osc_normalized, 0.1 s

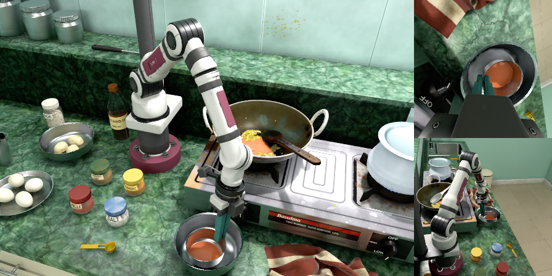R 311 -277 43, -10 -13 -99, -49 -85 16, 4. Camera 467 -828 778, -26 76 -60, 95 32 -1

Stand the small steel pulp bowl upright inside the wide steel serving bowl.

[0.001, 0.000, -0.003, -0.005, -0.001, 0.000, 1.00]
